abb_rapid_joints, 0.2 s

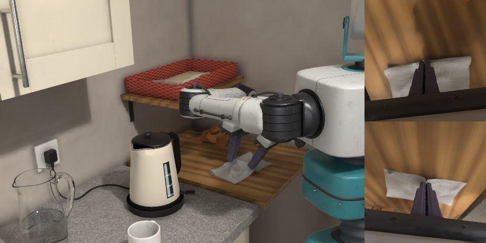R joints 31 -3 -50 104 9 -96 29, 473 77 33, 47 24 -85, -45 89 0, 2. L joints 85 22 -97 82 -107 80 87, 563 117 31, 22 10 -97, 40 -91 0, 2. Torso joints 404. Base. Camera -734 742 672, 90 -30 -33, -33 -94 -4
T_ROB_R: MoveAbsJ [31.1,-2.9,-50.3,103.6,8.5,-96.2,29.0], vmax, fine, tool0;
T_ROB_R: g_MoveTo 2.5;
T_ROB_L: MoveAbsJ [85.2,22.2,-97.0,82.1,-107.3,79.6,86.7], vmax, fine, tool0;
T_ROB_L: g_MoveTo 2.0;
Set_torso [404.3];
Set_base [0.0,0.0,0.0];

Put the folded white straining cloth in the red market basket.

T_ROB_R: MoveAbsJ [31.3,-2.2,-50.2,106.4,8.5,-96.4,28.4], vmax, fine, tool0;
T_ROB_R: g_MoveTo 5.0;
T_ROB_L: MoveAbsJ [86.9,22.8,-97.1,84.8,-108.2,80.6,88.7], vmax, fine, tool0;
T_ROB_L: g_MoveTo 0.0;
Set_torso [407.9];
Set_base [0.2,0.1,0.0];
